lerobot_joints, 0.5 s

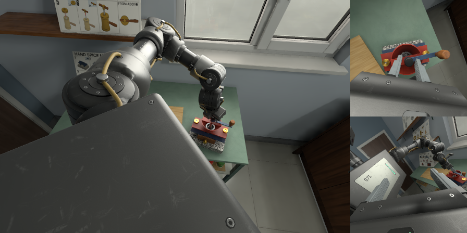R joints 49 37 -16 126 -63 42 -79, 362 -103 602, -37 93 -7, 88 32 -36, 110. L joints 75 55 -103 116 -61 -39 -22, 480 356 208, 36 6 -93, 23 -97 2, 34. Torso joints 942. Head 60 54. Camera 87 63 829, 30 51 -81, 86 -51 0
{"right_j1.pos": 48.6, "right_j2.pos": 36.7, "right_j3.pos": -16.5, "right_j4.pos": 125.5, "right_j5.pos": -63.1, "right_j6.pos": 41.9, "right_j7.pos": -78.6, "right_grip.pos": 100, "left_j1.pos": 74.8, "left_j2.pos": 54.8, "left_j3.pos": -102.8, "left_j4.pos": 116.0, "left_j5.pos": -60.9, "left_j6.pos": -38.6, "left_j7.pos": -22.3, "left_grip.pos": 31, "t1.pos": 942.2, "pan.pos": 59.5, "tilt.pos": 53.9}

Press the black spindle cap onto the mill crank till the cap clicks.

{"right_j1.pos": 48.6, "right_j2.pos": 36.7, "right_j3.pos": -16.4, "right_j4.pos": 125.6, "right_j5.pos": -63.1, "right_j6.pos": 41.9, "right_j7.pos": -78.6, "right_grip.pos": 100, "left_j1.pos": 75.8, "left_j2.pos": 55.3, "left_j3.pos": -102.6, "left_j4.pos": 118.0, "left_j5.pos": -62.8, "left_j6.pos": -38.3, "left_j7.pos": -20.2, "left_grip.pos": 32, "t1.pos": 942.3, "pan.pos": 59.5, "tilt.pos": 53.9}
